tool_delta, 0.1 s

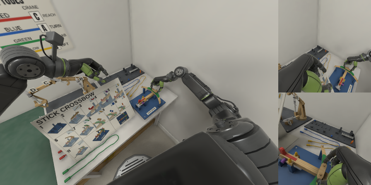R 119 517 482, -28 93 -25, -68 -1 73, 30, tips 15 16 124, 15 76 126, 7 45 63, -10 42 56, -22 42 51. L -153 262 322, 66 75 4, 7 -1 -100, 19, tips 15 -23 124, 15 -71 126, 6 -43 74, -10 -40 66, -21 -39 60. Base. Head -24 49. Camera 626, 0 75 66, 100 0 0

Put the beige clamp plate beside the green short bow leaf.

R500500500500500500501t500498500i500501500m500500500r500500500l500500500 L500500500500500500499t501500500i500500500m500500500l499500499 B500500500
